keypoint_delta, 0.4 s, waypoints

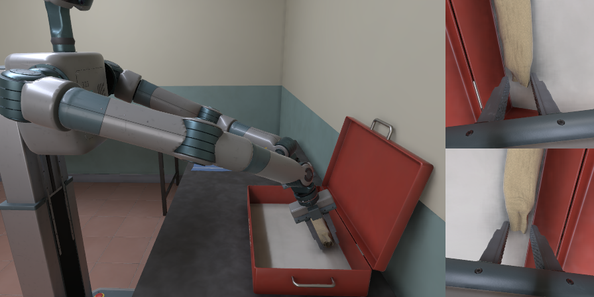R 328 587 825, 44 90 1, 90 -44 -4, 40. L 335 588 1050, 43 90 -5, -90 43 5, 40. Base. Camera 625, 0 31 95, 100 1 0

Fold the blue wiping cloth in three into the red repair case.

R443393491451504501459527501 L445392513447506501463526501 B500500500
